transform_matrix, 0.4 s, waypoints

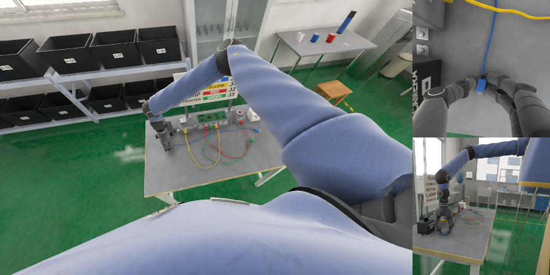R 619 216 23, -1 0 -100, -97 -24 1, 22, tips 0 -23 176, 15 21 178, -15 21 178. Camera 127 -8 880, 53 -5 -85, -9 -100 0
matrix: 0.236 -0.972 -0.005 0.619 -0.972 -0.236 0.000 0.216 -0.001 0.005 -1.000 0.023; gripper: 0.022; thumb: 0.000 -0.023 0.176; index: 0.015 0.021 0.178; middle: -0.015 0.021 0.178

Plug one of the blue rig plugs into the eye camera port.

matrix: 0.236 -0.972 -0.006 0.619 -0.972 -0.236 -0.001 0.218 -0.001 0.006 -1.000 0.019; thumb: 0.000 -0.022 0.176; middle: -0.015 0.020 0.178
